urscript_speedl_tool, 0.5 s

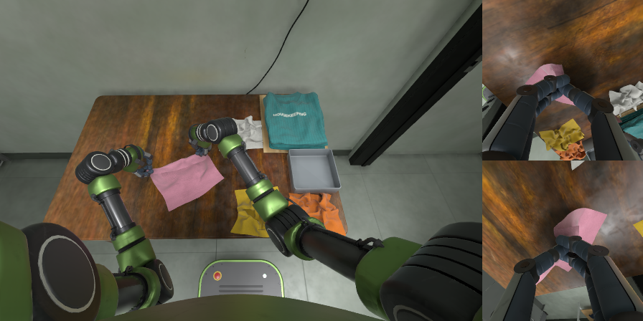R -164 739 467, -20 98 10, 86 22 -45, 0, tips 0 1 143, 12 -1 145, -12 -3 145. L -349 739 388, 10 98 20, 42 -22 88, 0, tips 0 3 144, 12 1 145, -12 -6 148. Base. Head 0 60. Camera 919, 0 87 50, 100 0 0

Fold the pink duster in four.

speedl(in_tool([0.055, -0.046, 0.099, 0.03, 0.01, -0.01]), a=5) # right
rq_move(255) # right
set_thumb([0.000, 0.000, 0.000]) # right
set_index([0.000, 0.000, 0.000]) # right
set_middle([0.000, 0.000, 0.000]) # right
speedl(in_tool([0.065, 0.037, 0.096, -0.03, 0.00, 0.00]), a=5) # left
rq_move(254) # left
set_thumb([0.000, 0.000, 0.000]) # left
set_index([0.000, 0.000, 0.000]) # left
set_middle([0.000, 0.000, 0.000]) # left
set_base([0.000, 0.000, 0.000])
set_head([0.00, 0.00])
